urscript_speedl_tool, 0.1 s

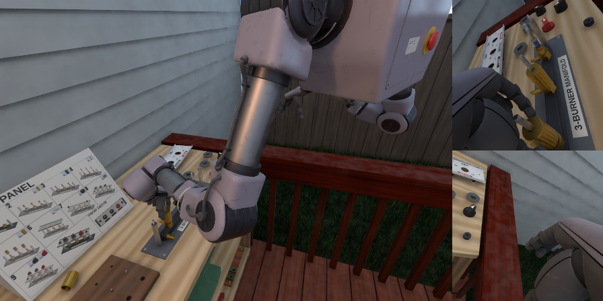R 285 400 1037, 0 100 -1, -64 1 77, 96, tips 15 -12 123, 26 105 124, 5 106 125, -16 106 122, -40 102 103. L -243 584 616, 1 100 -2, 2 -2 -100, 22, tips 15 -21 124, 23 -72 125, 5 -43 74, -11 -40 66, -27 -37 59. Base. Camera 686, -2 49 87, 100 4 0

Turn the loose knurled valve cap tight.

speedl(in_tool([0.000, 0.000, 0.000, 0.00, 0.00, 0.00]), a=5) # right
rq_move(0) # right
set_thumb([0.000, 0.000, 0.000]) # right
set_index([0.000, 0.000, 0.000]) # right
set_middle([0.000, 0.000, 0.000]) # right
set_ring([0.000, 0.000, 0.000]) # right
set_little([0.000, 0.000, 0.000]) # right
speedl(in_tool([0.002, 0.010, 0.001, 0.04, -0.04, -2.00]), a=5) # left
rq_move(198) # left
set_thumb([0.000, 0.000, 0.000]) # left
set_index([0.000, 0.000, 0.000]) # left
set_middle([0.000, 0.000, 0.000]) # left
set_ring([0.000, 0.000, 0.000]) # left
set_little([0.000, 0.000, 0.000]) # left
set_base([0.000, 0.000, 0.00])
